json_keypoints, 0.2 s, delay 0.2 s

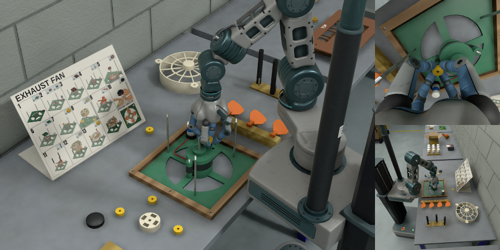R 357 137 886, 0 0 -100, 85 53 0, 17, tips 0 -18 156, 19 0 157, 0 18 157, -17 0 157. Base. Camera -609 1089 2024, 58 -52 -63, -67 -74 0
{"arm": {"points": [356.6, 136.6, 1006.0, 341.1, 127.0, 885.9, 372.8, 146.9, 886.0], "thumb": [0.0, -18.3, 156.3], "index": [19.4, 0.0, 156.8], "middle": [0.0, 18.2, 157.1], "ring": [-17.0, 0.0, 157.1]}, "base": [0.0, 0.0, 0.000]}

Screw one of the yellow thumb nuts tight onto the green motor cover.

{"arm": {"points": [357.1, 137.1, 1007.9, 340.4, 121.4, 887.8, 374.4, 153.4, 888.0], "thumb": [0.0, -23.2, 156.7], "index": [24.0, 0.0, 157.1], "middle": [0.0, 22.6, 157.3], "ring": [-21.8, 0.0, 157.6]}}
